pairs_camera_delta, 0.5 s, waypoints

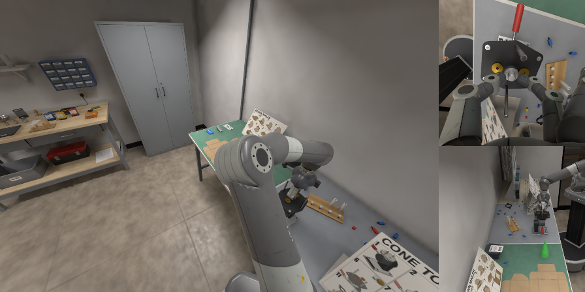R 378 237 733, 4 77 64, 77 -43 46, 21, tips 0 -23 176, 30 125 157, 0 21 178, -30 125 157. Base. Camera 903, 0 -79 -62

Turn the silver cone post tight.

position x=-1 y=+3 z=+3 rotation rx=+0.0 ry=-40.6 rz=-31.7 grip=-5 thumb thumb_x=+0 thumb_y=+4 thumb_z=-2 index index_x=+0 index_y=-3 index_z=+2 middle middle_x=+0 middle_y=-5 middle_z=-2 ring ring_x=+0 ring_y=-2 ring_z=+1 | base forward=+0 left=+0 turn_left=+0.0
